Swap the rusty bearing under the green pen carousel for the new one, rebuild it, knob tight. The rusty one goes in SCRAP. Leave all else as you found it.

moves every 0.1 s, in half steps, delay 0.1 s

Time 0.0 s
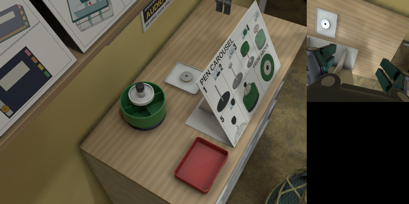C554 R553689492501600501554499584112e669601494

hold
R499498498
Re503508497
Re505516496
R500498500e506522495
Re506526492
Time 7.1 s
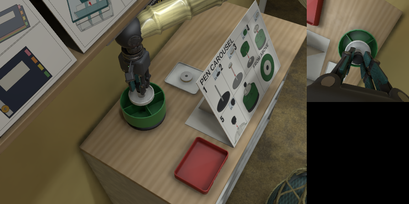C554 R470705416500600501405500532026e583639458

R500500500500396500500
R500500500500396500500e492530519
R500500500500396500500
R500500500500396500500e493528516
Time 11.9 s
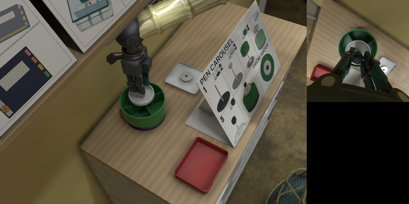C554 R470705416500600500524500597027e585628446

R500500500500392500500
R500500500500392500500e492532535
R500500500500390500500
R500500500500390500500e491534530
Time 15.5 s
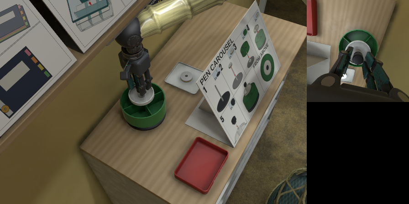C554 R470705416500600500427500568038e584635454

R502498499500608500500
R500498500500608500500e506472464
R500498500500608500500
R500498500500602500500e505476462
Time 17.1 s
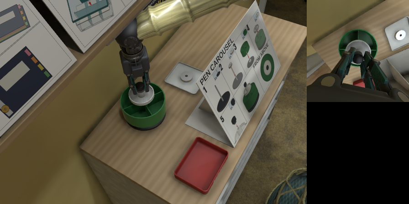C554 R470705415500600501595499532027e586621433

R500500500500388500500e495526551
R498500501500390500500
R498500501500390500500e493530548
R498500501500390500500
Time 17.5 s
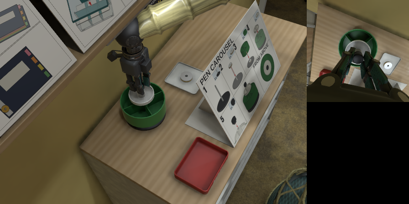C554 R470705416500600501540499592027e586626443

R498500501500390500500
R500500500500390500500e492534538
R499500498500390500500
R499500498500390500500e491534533
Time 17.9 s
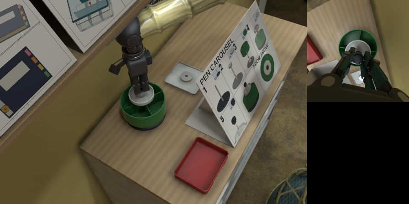C554 R470705416500600501458500591027e584632452

R499500498500390500500
R499500498500390500500e493534529
R500500500498394501500
R502500499499396498500
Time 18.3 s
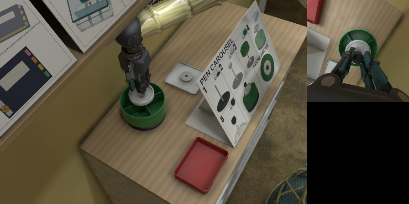C554 R470705416500600501404500530027e583639458

R500500497500396500500e492532522
R500500497500396500500
R502500499499396498500
R502500499499396498500e493530516
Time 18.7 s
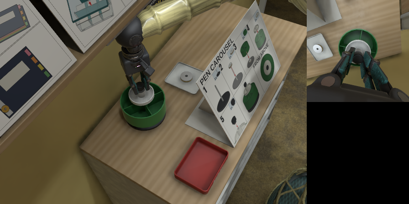C554 R470705416500600501408500461027e581646463

R502500499499396498500
R502500499499396498500e493530514
R502500499502396499500
R502500499502396499500e490536513
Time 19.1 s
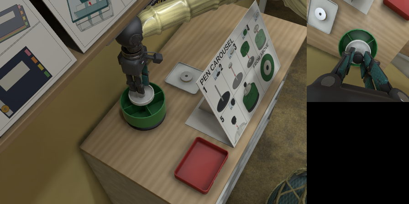C554 R470705416500600500463500407027e580652466

R503500500500426500500
R503502500499470498500e495518507
hold
hold
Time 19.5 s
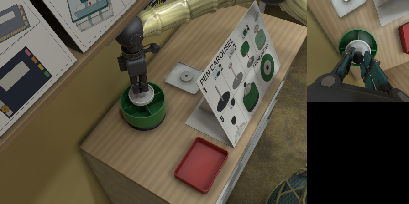C554 R470705416500600500525500403027e579657468

R500500500500500500500
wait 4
R501500502500504500511
R503502500500514500500
R503502500500548500500
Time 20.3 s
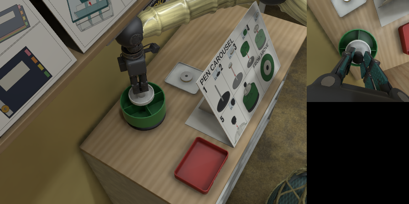C554 R470705416500600500525500403029e579657468

R502500499500584500500e509460482
R500498497500600500500
R499496498500602500500
R500498500500602500500
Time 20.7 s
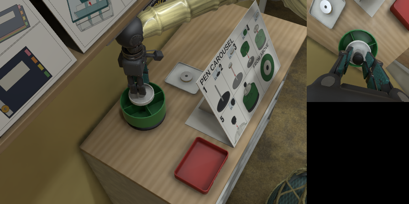C554 R470705416500600501471501404038e580650465

R500498500500604500500e507472484
R502498499500604500500
R500500500500604500500
R500500500500604500500e506472482
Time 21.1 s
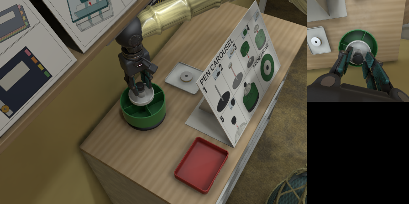C554 R470705416501600501411501454038e582644461

R500498500500606500500
R500500500500608500500e508470475
R500498497501608502500
R502498499500610500500e508470472
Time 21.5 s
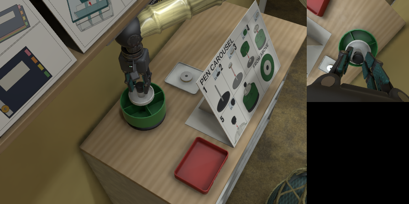C554 R470705416501600500405501532038e583637456

R500498500500610500500
R498500501500608500500e507472468
R500498500500608500500
R502498499500608500500e506472464
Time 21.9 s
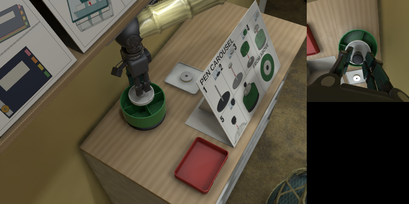C554 R470705416501600500461500592038e585631449

R500498500501608502500
R500498500500602500500e504480471
R502498499500594500500
R501500502500592500500e503484469
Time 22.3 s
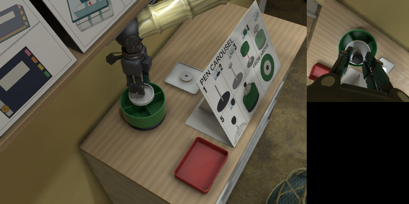C554 R470705415500600500539500592038e586625441

R500500500500596500500
R499498498500604500500
R500498500500608500500e502480449
R502498499500598500481
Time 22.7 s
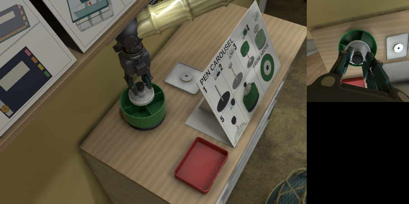C554 R470705416500600500587500550038e586621432

R500500500500560500500
R500500500501512502500
R502500499500454500500
R500500500500410500500e498516551
